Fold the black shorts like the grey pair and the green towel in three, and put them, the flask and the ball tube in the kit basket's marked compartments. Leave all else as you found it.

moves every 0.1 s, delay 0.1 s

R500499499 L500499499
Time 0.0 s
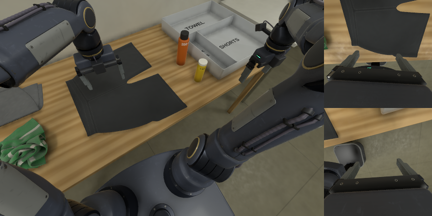C559 R591610354500600500590500543110e561531285 L449604340500600500590500543110e432535264 E475559

R499497499 L500497499
R499492499e500493500 L499492499e500493500
R499484498e500484500 L499485498e500484500
R500477498e500478500 L499478498e500478500
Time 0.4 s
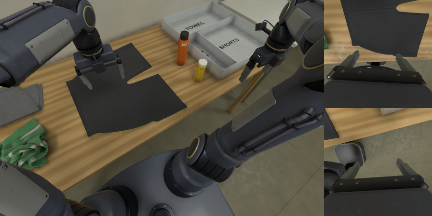C559 R591609354500600500590500543110e561532285 L449604340500600500590500543110e432536264 E475559

R500473498e500478499 L500473498e500478500
R500473499e500478499 L500473499e500478500
R500475499e500478500 L500475499e500478500
R499477499e500478501 L499478499e500478500
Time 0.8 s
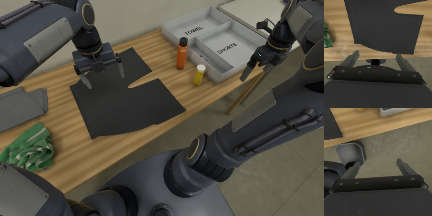C559 R591608354500600500590500543110e561531284 L449602340500600500590500543110e432535264 E475559

R499477499e500478500 L499477499e500478500
R500478498e500478500 L499478498e500478500
R500477498e500478500 L500478498e500478500
R499478498e500478500 L500479498e500478500
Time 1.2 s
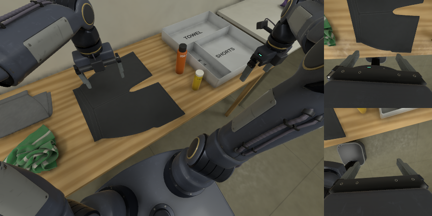C559 R591608354500600500590500543110e561532284 L449602340500600500590500543110e432536264 E475559

R499477499e500478500 L500477499e500478500
R499479499e500479501 L499479499e500479500
R500483499e500479501 L499483499e500480501
R500490498e501484502 L499490498e500484501
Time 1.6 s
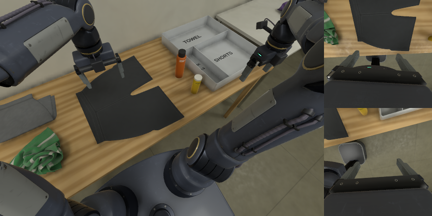C559 R591609354500600500590500543110e561531284 L449603340500600500590500543110e432535264 E475559

hold
hold
L500499499
hold
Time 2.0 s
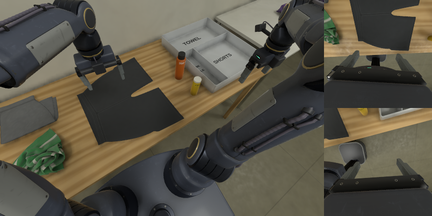C559 R591610354500600500590500543110e561531285 L449604340500600500590500543110e432535264 E475559

hold
B502499501
B510495503
B522490507
B534484512
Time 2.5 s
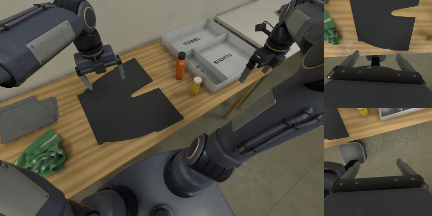C559 R591610355500600500590500543110e561531288 L449604341500600500590500543110e432535267 E475559

B544479515
R499500502 B552475518
B558473520
B559473521
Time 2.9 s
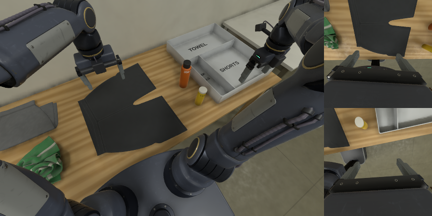C559 R591610355500600500590500543110e561531290 L449604340500600500590500543110e432535268 E475559

B557474519
B554475519
B548478516
B540481514
